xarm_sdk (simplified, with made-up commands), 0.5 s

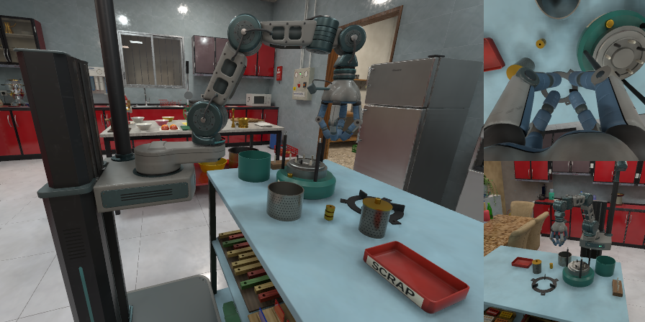R 588 -195 253, 0 0 -100, 82 57 0, 24, tips 0 -20 158, 22 0 158, 0 24 158, -23 0 158. Base. Camera 72 -758 374, 33 90 -29, 94 -34 2
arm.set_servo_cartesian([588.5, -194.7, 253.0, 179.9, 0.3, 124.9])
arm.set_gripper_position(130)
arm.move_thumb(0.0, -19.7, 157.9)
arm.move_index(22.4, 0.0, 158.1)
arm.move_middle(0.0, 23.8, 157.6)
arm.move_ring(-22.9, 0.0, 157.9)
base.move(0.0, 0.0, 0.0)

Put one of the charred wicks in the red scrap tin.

arm.set_servo_cartesian([573.0, -79.7, 261.8, 180.0, -0.2, 127.6])
arm.set_gripper_position(81)
arm.move_thumb(0.0, -17.0, 157.9)
arm.move_index(16.8, 0.0, 157.9)
arm.move_middle(0.0, 17.7, 157.5)
arm.move_ring(-17.0, 0.0, 157.7)
